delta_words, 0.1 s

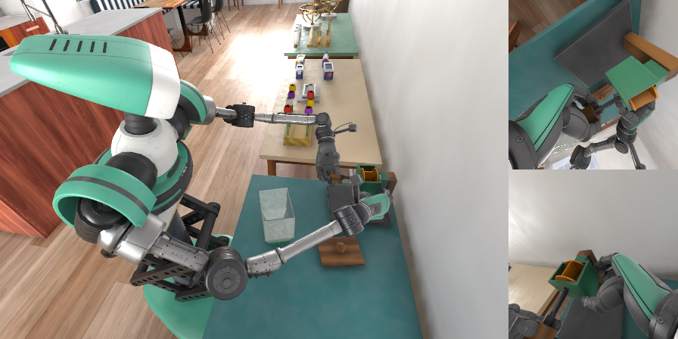R 316 643 546, 8 50 86, 100 0 -9, 52, tips 15 18 124, 21 84 125, 4 84 125, -12 76 122, -27 78 109. L 229 621 598, 0 -12 -99, 0 -99 12, 25, tips 13 -28 123, 24 -63 124, 3 -71 126, -11 -50 119, -28 -66 109. Base. Camera 1512, -5 69 72, 100 8 0

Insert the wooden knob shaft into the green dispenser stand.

R left 2 up 1 tipaway 0 close 15t504538487i499473495m500483497r500500500l500500500 L right 4 down 4 away 2 tipleft 1 close 15t505467486i497508497m501516494r501505497l500500500 B500500500
